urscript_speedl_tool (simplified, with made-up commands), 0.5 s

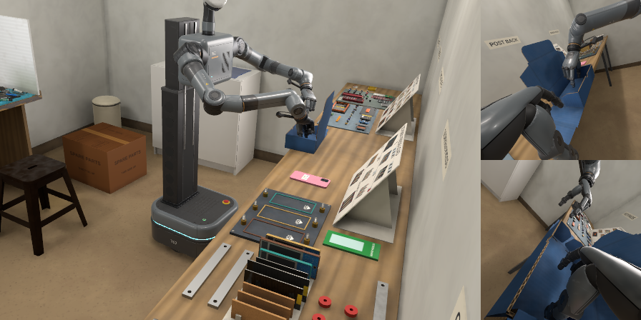R 357 721 1792, 22 97 -8, 49 -4 87, 46, tips 16 4 124, 27 89 125, 6 44 75, -13 40 67. L 382 681 2057, -14 95 -29, -34 23 91, 54, tips 16 1 123, 28 -94 125, 6 -44 75, -13 -40 67. Base. Camera 1574, 3 43 90, 100 -7 0

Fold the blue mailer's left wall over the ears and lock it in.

right: speedl(in_tool([0.010, 0.000, 0.048, 0.00, 0.00, 0.00]), a=5)
right: rq_move(132)
right: set_thumb([0.000, 0.000, 0.000])
right: set_index([0.000, 0.000, 0.000])
right: set_middle([0.000, 0.000, 0.000])
right: set_ring([0.000, 0.000, 0.000])
left: speedl(in_tool([0.030, 0.064, 0.090, 0.47, -0.27, 0.42]), a=5)
left: rq_move(112)
left: set_thumb([0.000, 0.000, 0.000])
left: set_index([0.000, 0.000, 0.000])
left: set_middle([0.000, 0.000, 0.000])
left: set_ring([0.000, 0.000, 0.000])
set_base([0.000, 0.000, -0.002])
